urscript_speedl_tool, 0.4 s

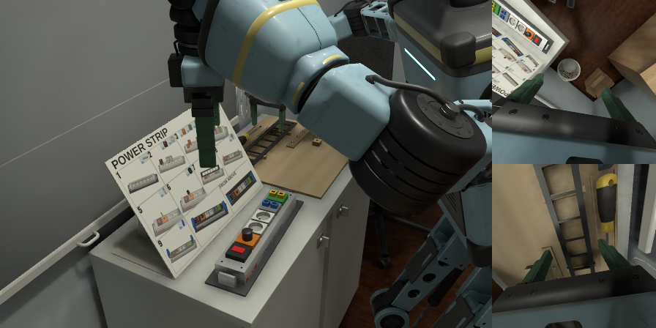R 55 671 1385, 0 100 0, -87 0 49, 87. L -56 294 574, 0 100 0, 1 0 -100, 110. Base. Camera 753, -1 51 86, 100 2 0

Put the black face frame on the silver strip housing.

speedl(in_tool([0.002, 0.000, 0.014, 0.00, 0.00, 0.00]), a=5) # right
rq_move(53) # right
speedl(in_tool([0.000, 0.000, 0.000, 0.00, 0.00, 0.00]), a=5) # left
rq_move(0) # left
set_base([0.000, 0.000, 0.000])
